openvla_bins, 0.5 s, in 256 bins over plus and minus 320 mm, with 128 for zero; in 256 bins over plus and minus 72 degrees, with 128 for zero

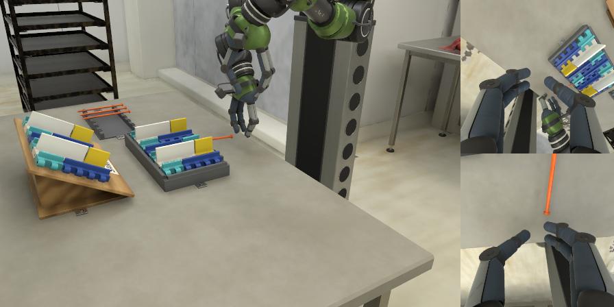R 38 -68 1151, -1 90 43, -50 -38 78, 22, tips 0 -20 145, 12 19 146, -12 19 147. L 37 -140 889, -1 90 43, -93 -16 33, 22, tips 0 20 145, 12 -19 147, -12 -19 147. Base. Camera 482, 1 -91 -42

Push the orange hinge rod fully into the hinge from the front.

116 131 125 128 128 128 43 128 128 128 128 128 128 128 128 128 128 128 128 128 128 128 45 128 128 128 128 128 128 128 128 128 128 128 128
